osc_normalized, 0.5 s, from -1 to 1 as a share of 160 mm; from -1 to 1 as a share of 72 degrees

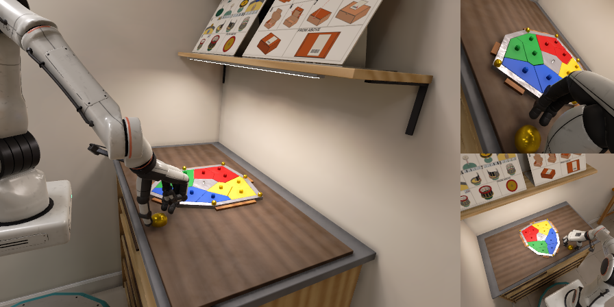R 417 -201 46, 1 0 -100, 80 60 1, 60, tips 22 25 177, 34 106 178, 9 106 178, -14 57 94, -30 55 85. Base. Camera 254 -886 482, 46 83 -33, 89 -45 9

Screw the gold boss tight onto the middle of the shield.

[0.000, -0.001, -0.077, 0.000, 0.000, 0.000, 0.38, -0.005, 0.044, 0.000, 0.000, -0.057, 0.000, 0.000, -0.056, 0.000, 0.000, 0.000, 0.000, 0.000, 0.000, 0.000, 0.000, 0.000, 0.000]
